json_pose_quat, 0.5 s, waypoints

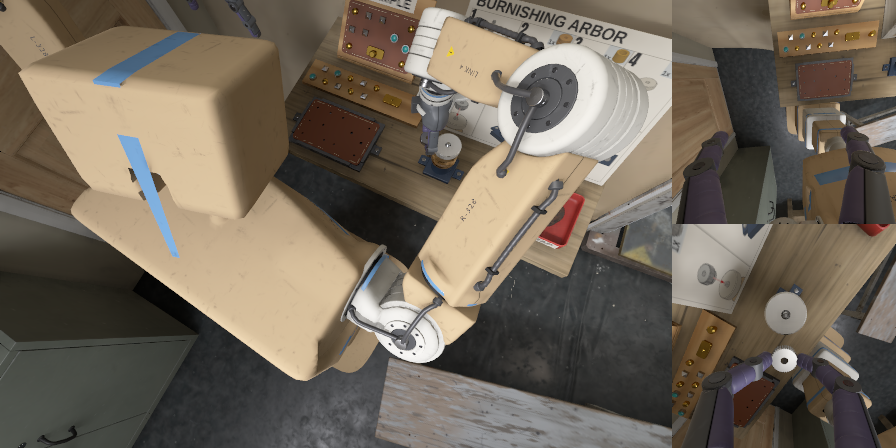R 369 -135 161, 0 0 -100, -83 -56 0, 25, tips 0 -21 146, 0 21 146. L 309 269 358, 0 0 -100, 0 -100 0, 126, tips 0 75 146, 0 -74 147. Base. Camera -3 -258 848, 16 26 -95, 53 -84 -14
{"right": {"position": [0.369, -0.135, 0.161], "rotation": [0.001, 0.882, -0.471, -0.002], "gripper": 0.025, "thumb": [0.000, -0.021, 0.146], "index": [0.000, 0.021, 0.146]}, "left": {"position": [0.309, 0.269, 0.358], "rotation": [0.001, 1.000, 0.000, -0.001], "gripper": 0.126, "thumb": [0.000, 0.075, 0.146], "index": [0.000, -0.074, 0.147]}, "base": [0.000, 0.000, 0.000]}

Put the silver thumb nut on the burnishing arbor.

{"right": {"position": [0.393, -0.173, 0.154], "rotation": [0.001, 0.988, -0.157, -0.002], "gripper": 0.010, "thumb": [0.000, -0.004, 0.140], "index": [0.000, -0.004, 0.137]}}
